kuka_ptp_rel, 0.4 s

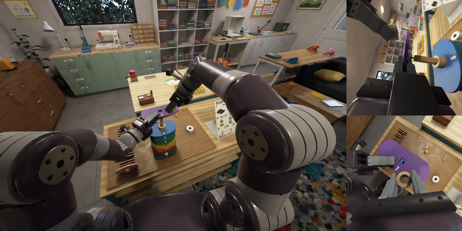R joints -6 -4 11 90 -154 -65 -59, 436 -59 414, 27 43 -86, 85 -53 0, 38. L joints -8 -9 28 135 -36 -68 -75, 437 13 363, 76 -66 -1, 0 1 -100, 13. Torso joints 615. Base. Camera 22 -12 756, 72 -10 -69, -14 -99 0

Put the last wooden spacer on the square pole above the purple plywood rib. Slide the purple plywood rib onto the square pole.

R: PTP_REL {A1 0.44, A2 -1.63, A3 3.79, A4 3.86, A5 11.43, A6 8.49, A7 -9.00}
R: GRIP(28.7)
L: PTP_REL {A1 -0.58, A2 3.09, A3 4.10, A4 -0.84, A5 2.51, A6 -4.81, A7 -4.06}
L: GRIP(0.0)
